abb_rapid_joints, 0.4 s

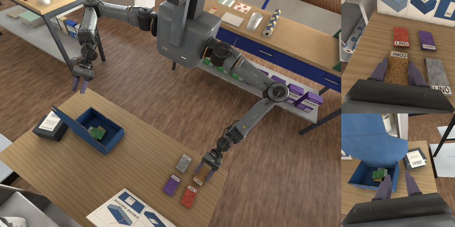R joints 82 77 -87 122 -35 -26 -75, 573 -307 200, 79 20 -58, 25 -97 0, 38. L joints 63 86 -100 104 -1 -15 -91, 531 489 22, 79 -5 -62, -6 -100 0, 55. Torso joints 356. Base. Camera 853 360 944, -51 -20 -84, -53 84 12
T_ROB_R: MoveAbsJ [82.1,77.4,-87.0,121.8,-34.8,-26.3,-75.3], vmax, fine, tool0;
T_ROB_R: g_MoveTo 38.2;
T_ROB_L: MoveAbsJ [62.8,85.5,-100.3,103.7,-0.7,-15.3,-91.0], vmax, fine, tool0;
T_ROB_L: g_MoveTo 55.1;
Set_torso [355.7];
Set_base [0.0,0.0,0.0];

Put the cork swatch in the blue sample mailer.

T_ROB_R: MoveAbsJ [82.2,77.5,-86.9,121.7,-34.9,-26.1,-75.3], vmax, fine, tool0;
T_ROB_L: MoveAbsJ [66.0,87.4,-95.8,109.0,-8.6,-16.4,-90.3], vmax, fine, tool0;
T_ROB_L: g_MoveTo 45.1;
